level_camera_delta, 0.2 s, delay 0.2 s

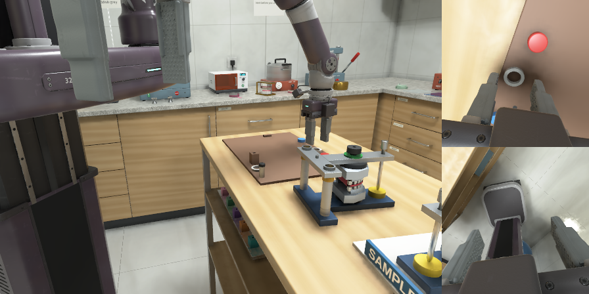R -69 22 256, 0 100 0, -44 0 -90, 94. L 288 278 855, 1 100 0, -91 1 -40, 46. Base. Camera 1187, -1 33 95, 100 3 0

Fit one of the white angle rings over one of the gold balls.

R500500500 L500502501500499500500 B500500500
